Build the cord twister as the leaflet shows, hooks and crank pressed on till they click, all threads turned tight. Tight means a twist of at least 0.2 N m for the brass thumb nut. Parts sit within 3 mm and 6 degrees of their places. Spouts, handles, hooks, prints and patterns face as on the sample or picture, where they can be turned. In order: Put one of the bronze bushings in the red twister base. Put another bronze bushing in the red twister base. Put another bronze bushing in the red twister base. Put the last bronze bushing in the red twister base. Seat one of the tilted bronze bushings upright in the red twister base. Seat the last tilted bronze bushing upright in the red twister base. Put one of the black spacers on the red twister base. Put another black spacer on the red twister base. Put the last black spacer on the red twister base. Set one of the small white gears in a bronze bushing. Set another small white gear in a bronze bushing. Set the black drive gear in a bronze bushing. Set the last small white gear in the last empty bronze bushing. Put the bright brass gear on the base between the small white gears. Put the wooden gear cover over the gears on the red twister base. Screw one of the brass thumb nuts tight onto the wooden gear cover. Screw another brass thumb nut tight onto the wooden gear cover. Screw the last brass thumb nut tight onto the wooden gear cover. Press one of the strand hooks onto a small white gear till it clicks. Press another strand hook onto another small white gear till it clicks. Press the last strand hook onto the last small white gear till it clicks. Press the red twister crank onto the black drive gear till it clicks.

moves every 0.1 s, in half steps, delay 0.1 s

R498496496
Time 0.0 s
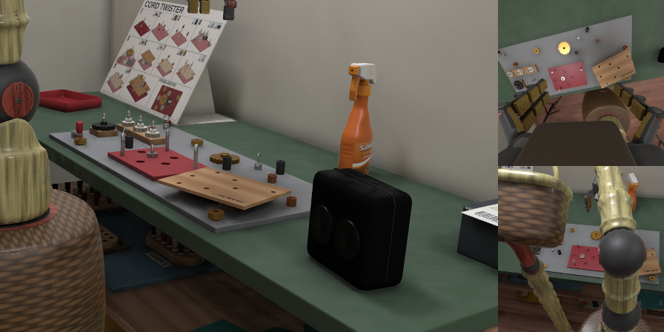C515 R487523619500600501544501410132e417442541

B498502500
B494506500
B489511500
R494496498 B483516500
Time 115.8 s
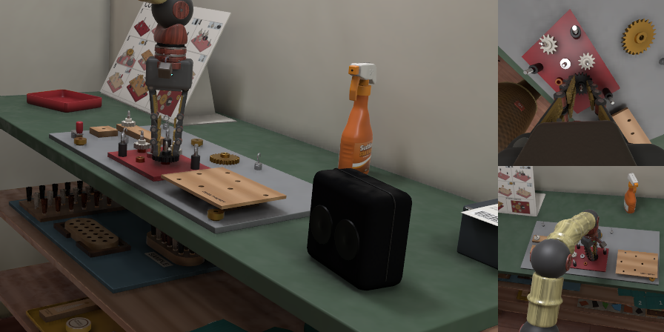C515 R467590624500600500600500502024e391462580

R499478497
R498460499
R497442505
R492434516500502500505
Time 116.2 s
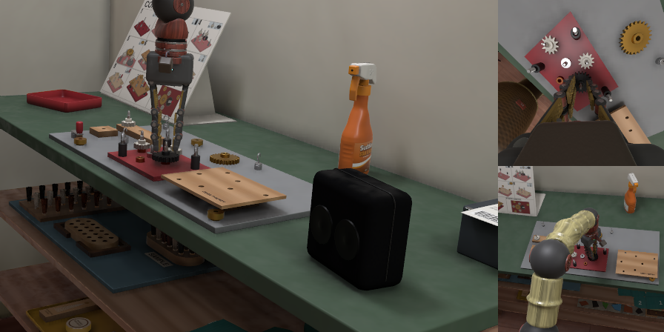C515 R467586624500600500600500502024e389461580

R483446544500512500500
R470470571500522500500
R466488588500528500500
R464496591500532500500
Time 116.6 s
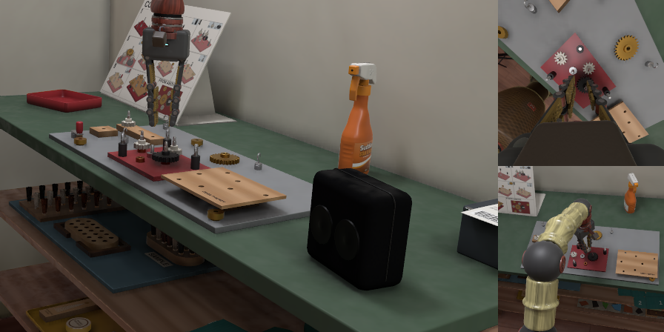C515 R463576633500600500600500493028e385459581

R462498590502532501500
R463496588503532499500
R463496588503532499500
R462496590502532501500
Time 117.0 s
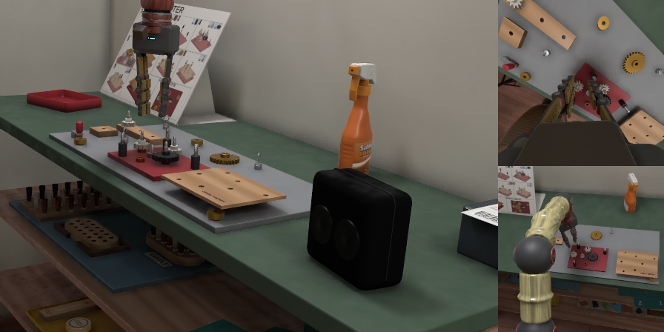C515 R455576654500600499595500470029e384461590

R464496591502534501500
R464498591501534498500
R463498588501532498500
R463496588503532499500
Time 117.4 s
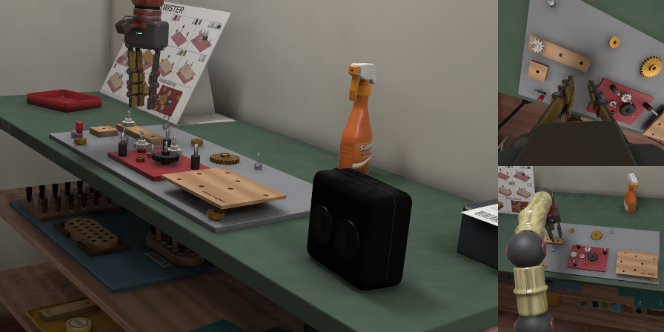C515 R447576674500600499585499447029e384466601

R463496588503532499500
R463500588502532501500
R466506581503530499500
R471518565503524499500
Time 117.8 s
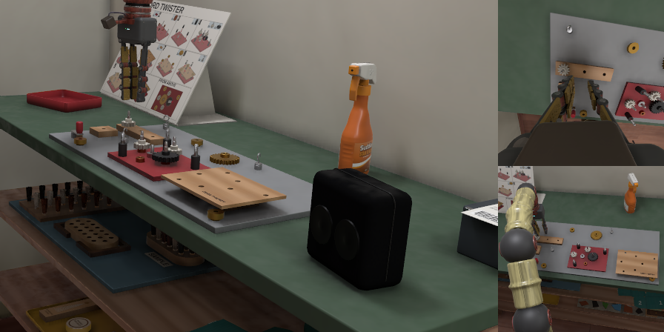C515 R439576695500600499569499428029e383472613

R483522537503514499500
R495524511
R499514497
R499502494502500501500
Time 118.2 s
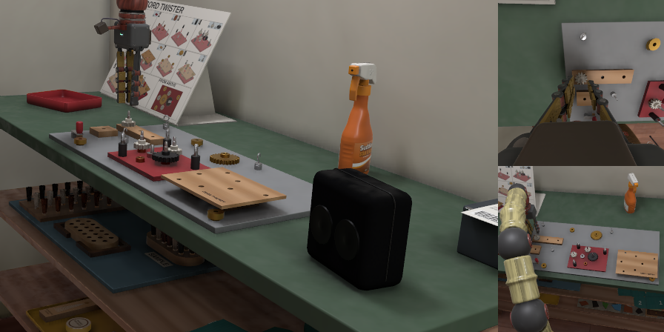C515 R435581705500600500560499420029e383477619

hold
hold
R498510496
R496524495
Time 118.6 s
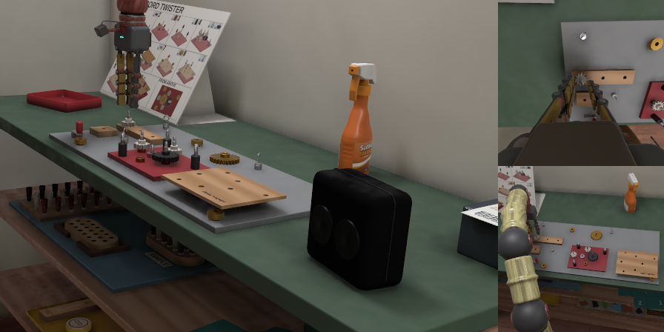C515 R435582705500600500560500420029e383477620

R496532495
R498532496
R498528496
R498518496500500500479
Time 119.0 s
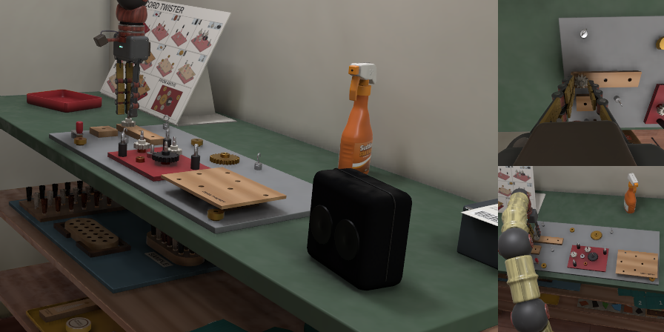C515 R435589705500600500560500420029e384479621

R499506497
R499502497
hold
hold
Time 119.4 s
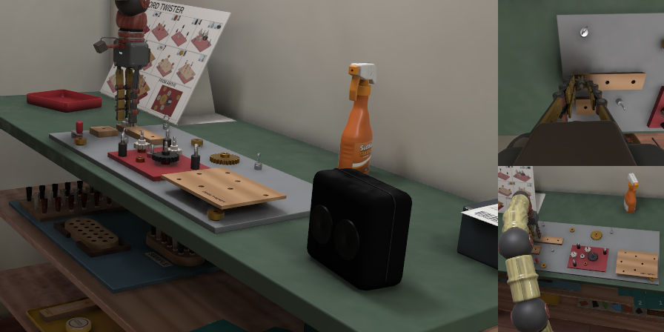C515 R435591705500600500560500420024e385481622

hold
hold
R498500496
hold
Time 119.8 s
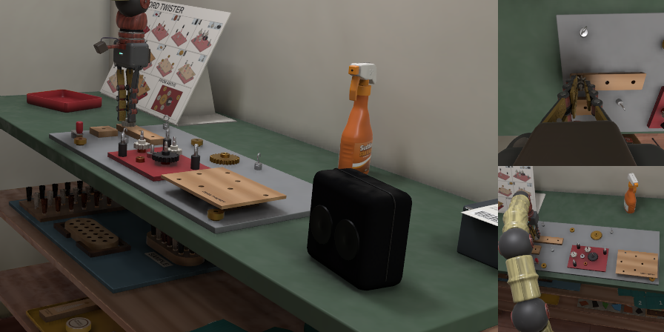C515 R435592704500600500560500420014e385481622

hold
R498484496
R498468496
R499446497
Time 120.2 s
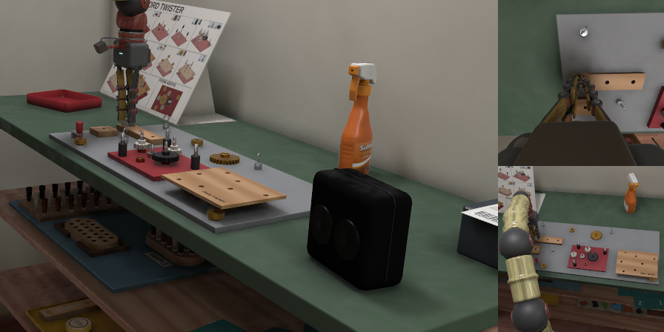C515 R435591704500600500560500420014e384480622

R500432493
R504422476
R509424458
R515440433500502500500
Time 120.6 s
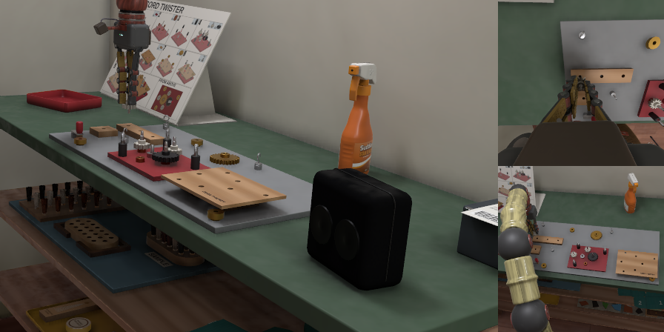C515 R435578703500600500560500420014e383475617

R519464414500504500500
R521482403500506500500
R520492401497506501500
R520496401497506501500
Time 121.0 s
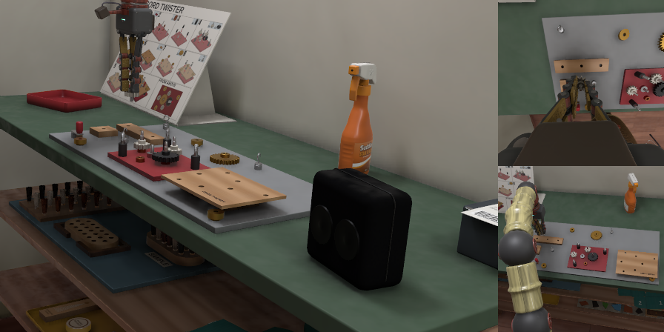C515 R440570686500600501558501419014e381465605

R522498402
R521498399498504499500
R521496399498506499500
R520494398500506500500
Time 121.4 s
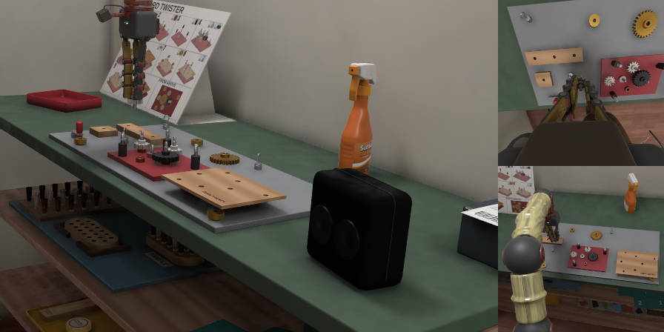C515 R444570665500600501555500417014e379459593

R521496399500506500500
R523496400497506501500
R522500402497506501500
R519510410
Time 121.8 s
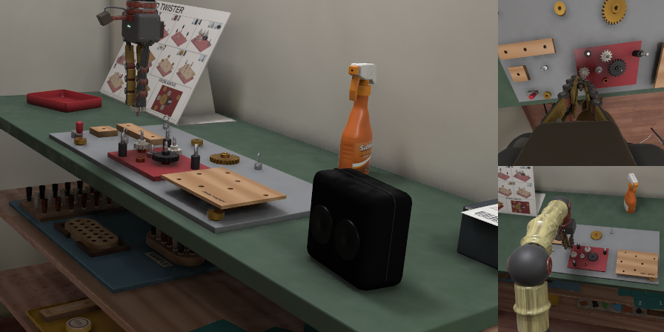C515 R449570643500600501551501414014e377455581

R516526422498504499500
R511542443
R507552464
R502546482
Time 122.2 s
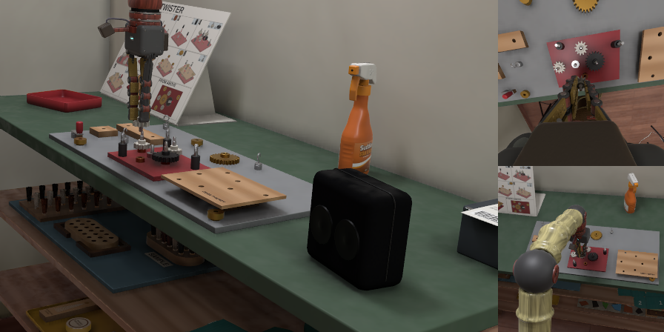C515 R453576627500600501549501413014e377455576

R500534493
R498516496
hold
hold
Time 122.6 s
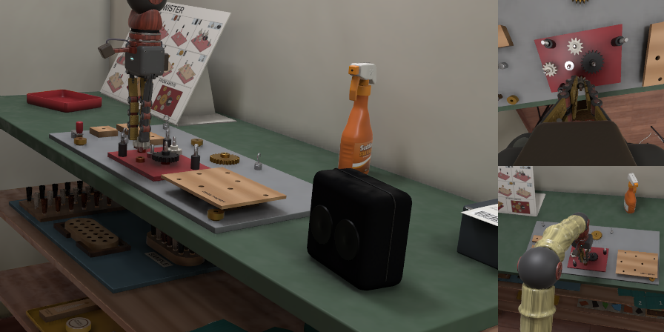C515 R454584625500600500549500413014e380457577

hold
R499498497
R498502496
R498504496500498500500
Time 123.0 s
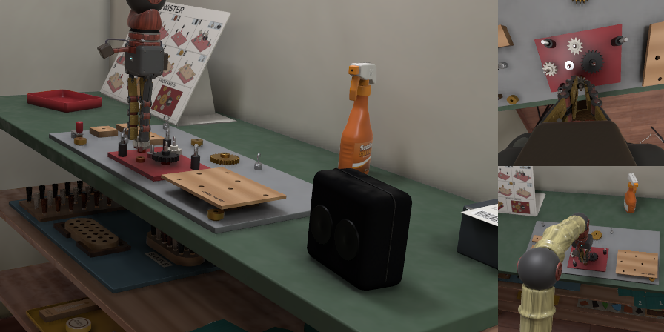C515 R454584624500600500549500413014e380457577

R498506496
R498506496
R498506496
R499506497
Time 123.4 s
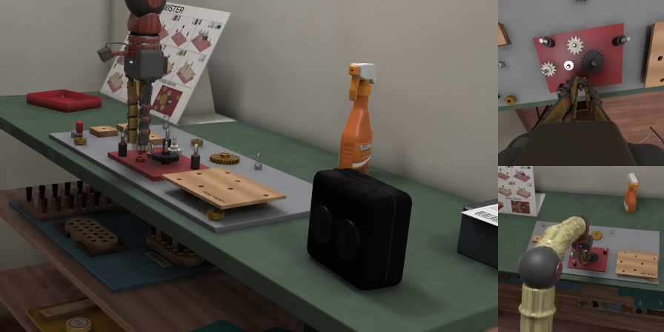C515 R453586624500600500549500413014e381457577

R499506497
R499506497
R498506496
R498506496
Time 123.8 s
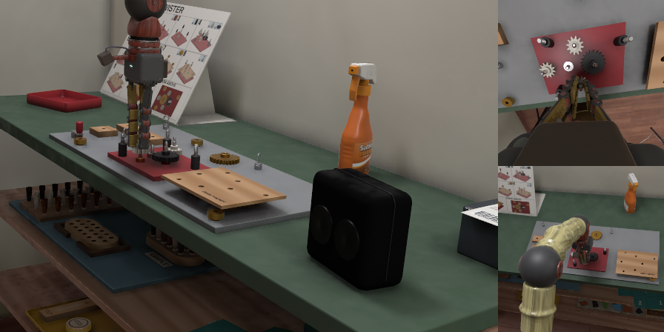C515 R453588624500600500549500413014e382458578

R498506496
R499506497
hold
hold
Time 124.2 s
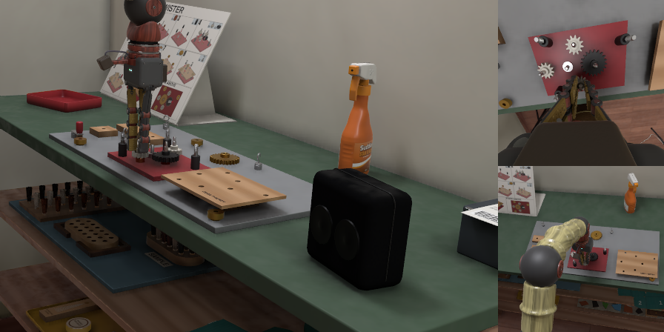C515 R453590624500600500549500413014e382459578

hold
hold
R498496496502500501511
hold
R499496497500500500500
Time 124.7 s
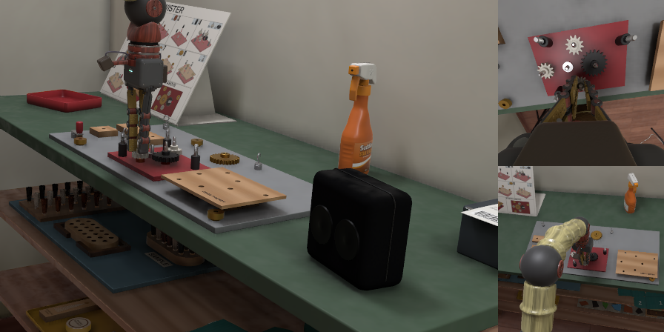C515 R453590624500600500550500413014e383459578

hold
hold
hold
R499494497
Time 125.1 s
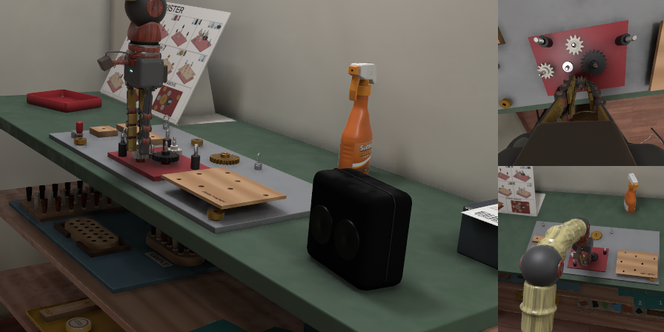C515 R453590624500600500550500413025e383459578

R499478497
R501458498
R508444503
R522440510500500500508
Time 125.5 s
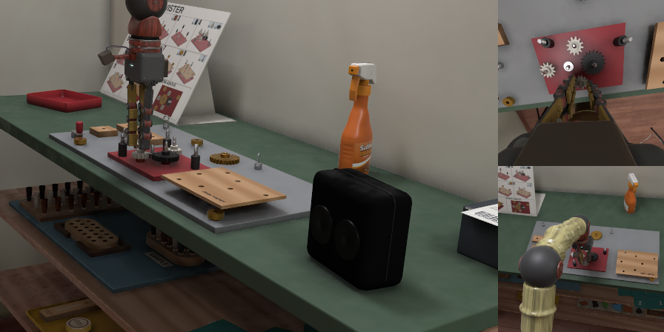C515 R454586624500600500550500413025e381457577

R553458525500502500500
R577484539
R590500545500504500500
R590500545500504500500
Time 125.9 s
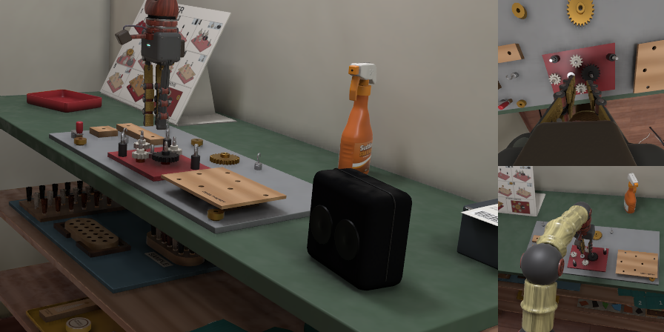C515 R464577630500600500549500413025e386459580

R587496543
R585496542501504498500
R580508539
R575522535
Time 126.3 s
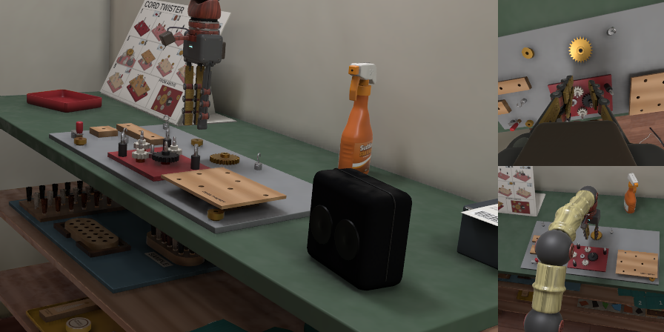C515 R484578640499600499546500411033e401469589

R554540526501502498500
R532550514
R514546504
R501532498502500497500
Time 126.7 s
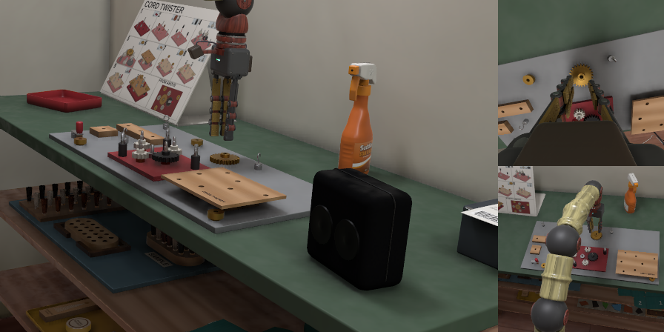C515 R496586647499600499545500411033e412481595

R498516496
hold
hold
hold
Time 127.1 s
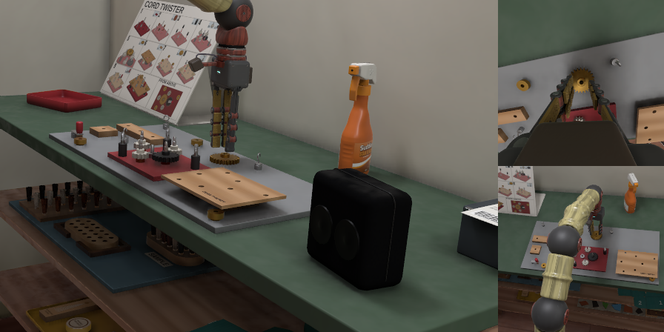C515 R497591647500600500545500411033e413482596

R499508497
R501516496
R501520496
R499514497500500500477
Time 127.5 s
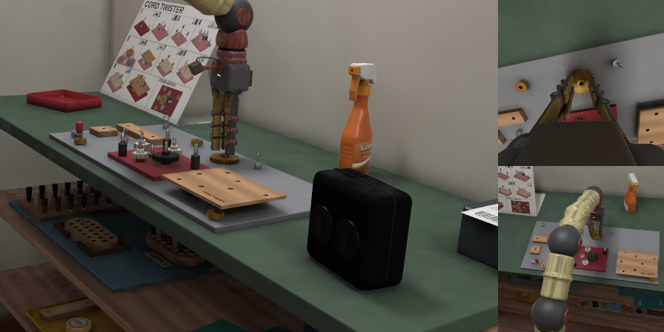C515 R497593647500600500545500411033e414483596

R497508498
hold
R498504496
hold
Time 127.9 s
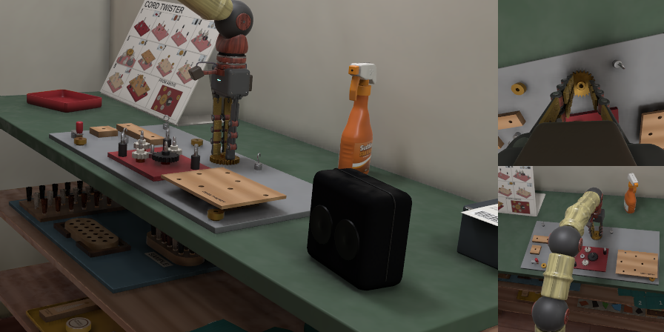C515 R497595647500600500545500411033e414484596

hold
hold
hold
hold
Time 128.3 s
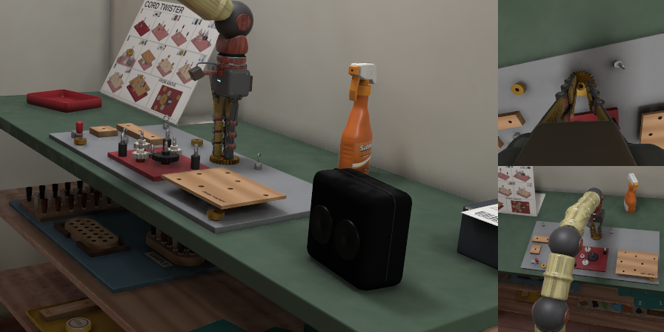C515 R497595647500600500545500411020e414484596

R497484498
R497464498
R495432497
R486412493
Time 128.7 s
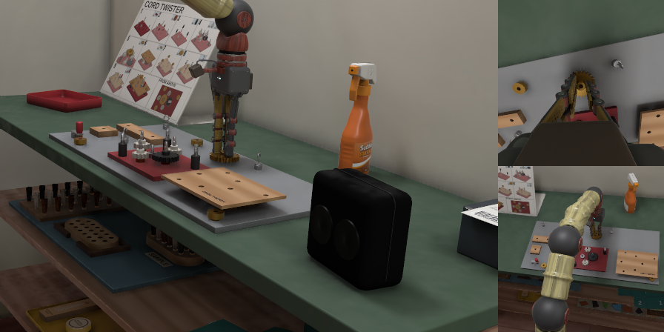C515 R497593647500600500545500411019e414483596

R462412485500498500500
R438430478500494500500
R416456471500490500500
R404480468499488502500
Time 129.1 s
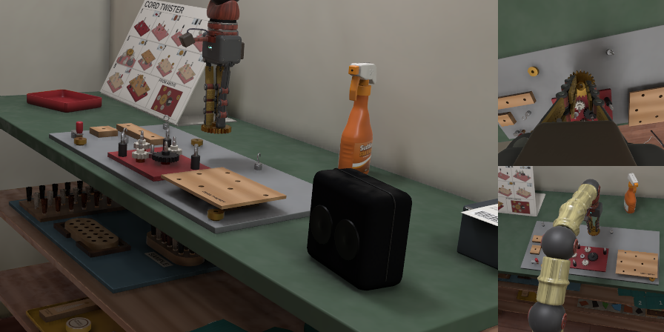C515 R490576645501600500547500412019e404472591

R399492467501488503500
R401498468501488503500
R413512469499490502500
R428528474499492502500
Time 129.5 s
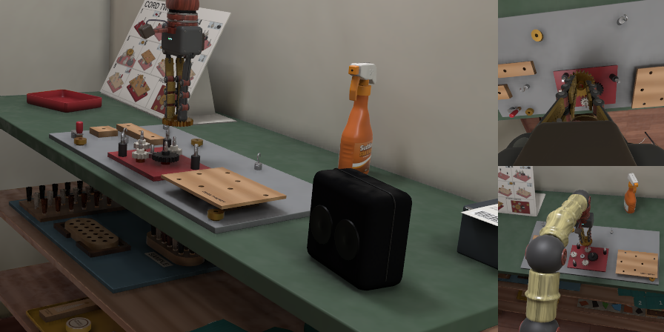C515 R468574638501600501555500416019e389461584

R458534484
R484532492
R498518496
hold
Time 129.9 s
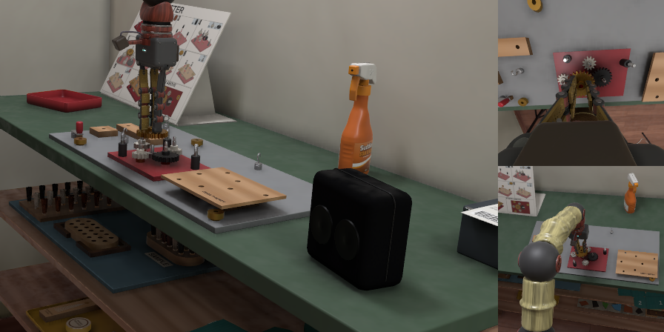C515 R458582635500600500558500418019e385460582

hold
R495494497500498500500
hold
hold
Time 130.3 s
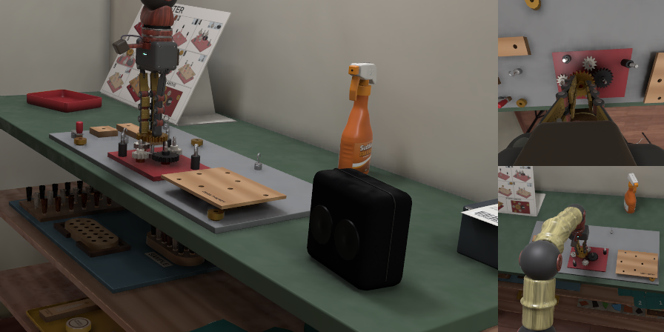C515 R458583635500600500558500419019e385460583

hold
R502500497500498500500
R502504497500496500500
R501506498
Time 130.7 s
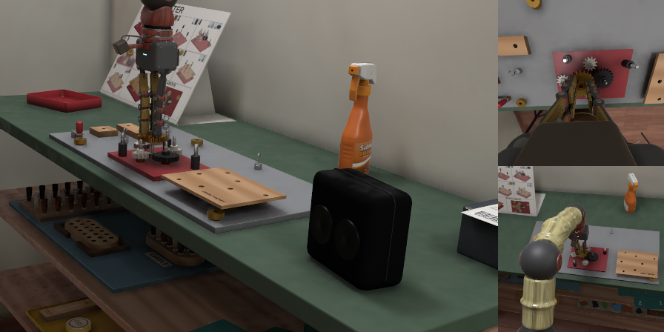C515 R458583635500600500559500419019e385460583

R499506497
R498506496
R498506496
R498506496
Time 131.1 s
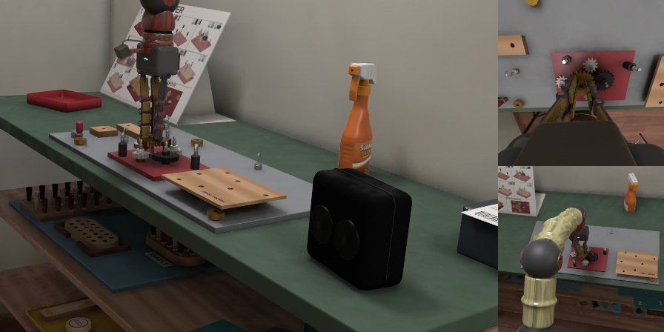C515 R459585635500600500560500420019e386461584

R499506497
R499506497
R499506497
R499506497
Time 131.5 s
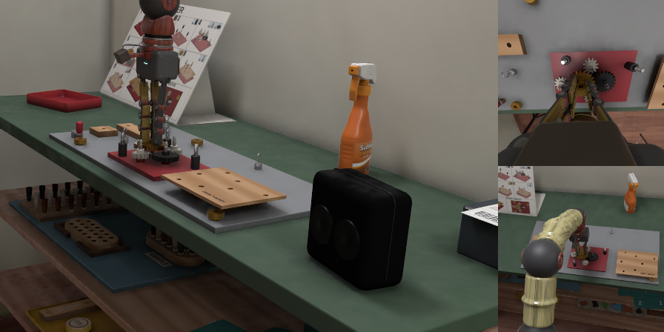C515 R459588635500600499560500420019e387462584

R499506497
R499506497
R499504497
R499500497
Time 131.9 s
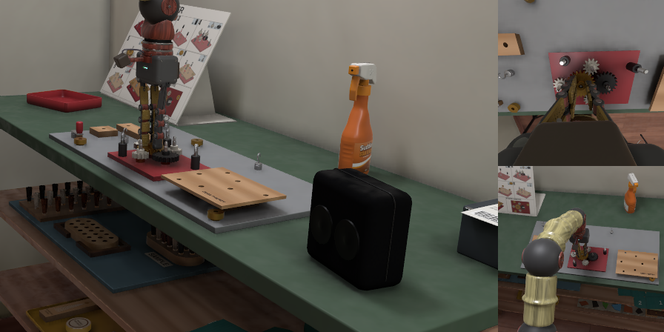C515 R459590635500600500560500420019e388462585

hold
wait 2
R499498497501500498510
R499498497501500498506
hold
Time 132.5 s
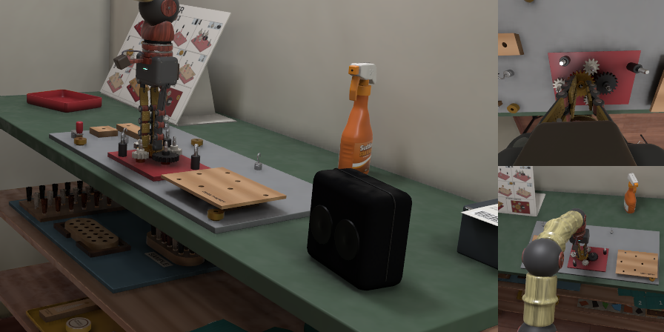C515 R459590635500600500560500420019e388462585

hold
hold
R497498498
R497494498
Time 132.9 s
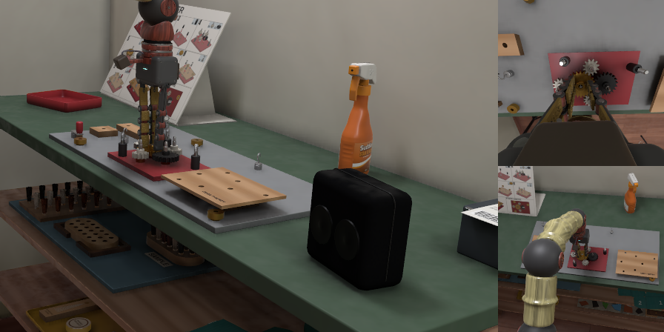C515 R459590635500600500560500420025e388462585

R498476496
R499450494
R501428488
R502422482500506500491
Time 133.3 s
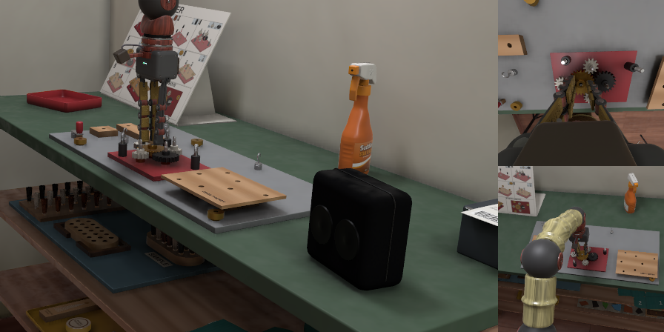C515 R459585635501600500560500420025e386461583

R507440468500530500500
R511468454499556502500
R511490447499578502500
R513494448500590500500
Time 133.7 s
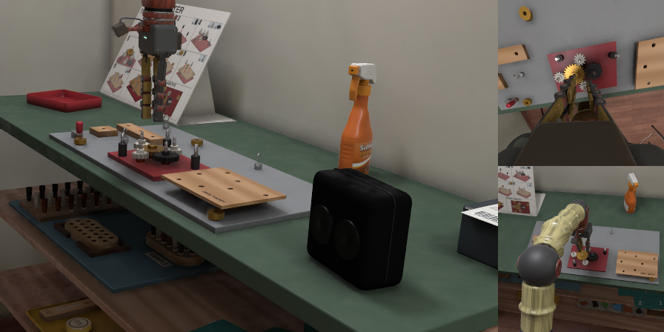C515 R460573629500600500541500409020e382456578

R511496447500594500500
R509498446498594499500
R509498446498594499500
R510496449499596497500
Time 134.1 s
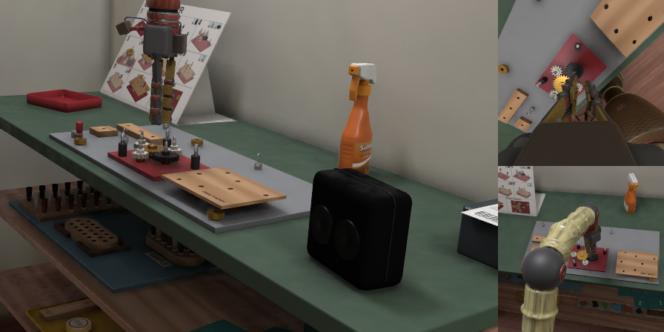C515 R463573618500600500473500404016e381455573

R511496447503596495500
R511498447506592492500
R511496447511572483500
R511496447514548476500
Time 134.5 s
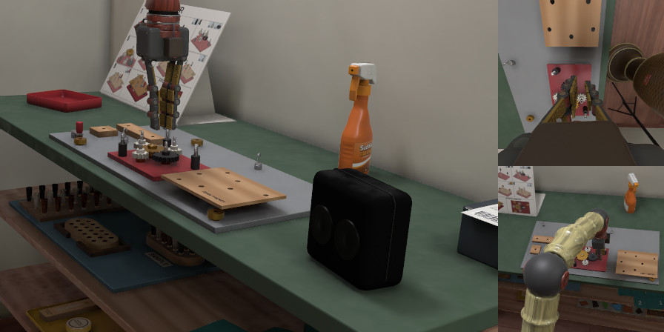C515 R465573607503600502417504445016e379454568

R511496447513528470500
R511496450511516469500e456486473
R513496451510512466500e454488475
R514496449509510465500e453494476
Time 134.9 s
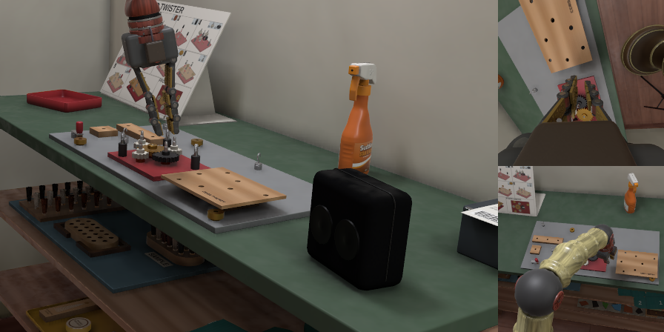C515 R468573596525597509408526470016e368450561

R513498448510510463500e456498480
R511496450508510462500
R510494456508510467500
R510496463506508473500
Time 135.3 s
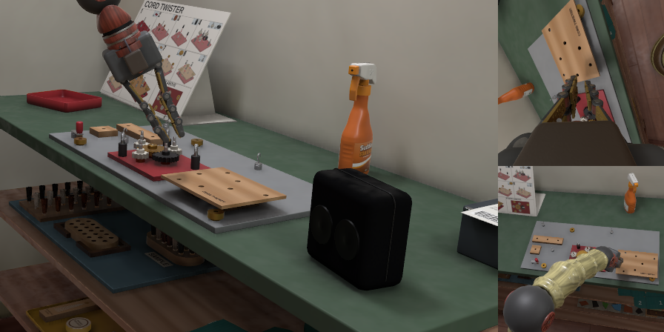C515 R471573585550586512417552480016e357449556

R509496465505506474500
R507496471503506478500
R503496473502506482500
R502494475501506484500
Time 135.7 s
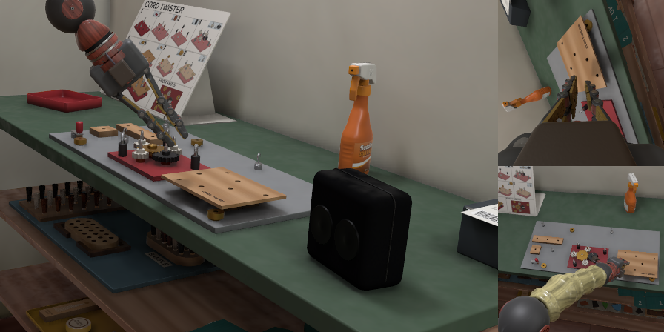C515 R474573579566574513427567487016e352452554

R504496476501506484500
R507498476501506484500
R507498471502504479500
R508496467504502476500
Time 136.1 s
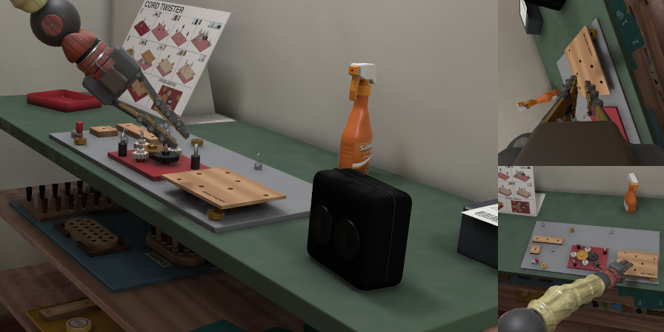C515 R475572574575565511435576490016e348457553

R507496464503500473500
R507496468504498476500
R505498474503492481500
R504496479504490483500
